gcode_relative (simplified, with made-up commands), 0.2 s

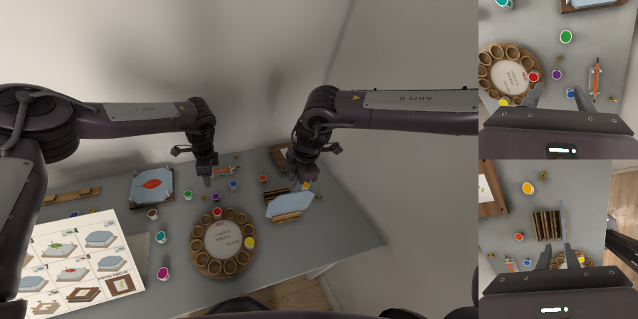R 470 -204 222, 0 0 -100, -99 -16 0, 26. L 558 85 163, 0 0 -100, 100 -2 0, 63. Base. Camera 136 -6 710, 67 -4 -74, -6 -100 0

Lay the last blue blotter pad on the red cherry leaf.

T1 G91 G1 X-11.5 Y-1.8 Z-21.4 A0.0 B0.1 C0.0 S25.7
